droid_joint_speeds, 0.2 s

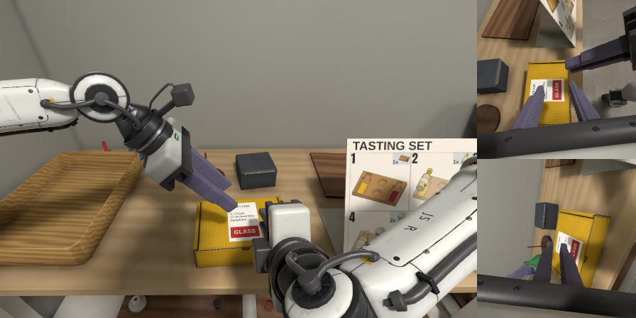R joints 102 21 -109 139 33 -97 26, 452 -48 162, 85 9 -52, -52 -6 -85, 14. L joints 110 42 -103 104 -62 51 -22, 481 30 200, 13 -60 -79, -98 -22 0, 50. Torso joints 392. Base. Camera 159 2 500, 83 1 -56, 1 -100 0

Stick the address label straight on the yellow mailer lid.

[0.40, 0.69, 0.57, -0.24, 1.23, 0.73, -0.91, 0.58, 0.00, 0.01, 0.00, 0.00, 0.01, 0.00, -0.01, 0.61, 0.000, 0.000, 0.000, 0.00]
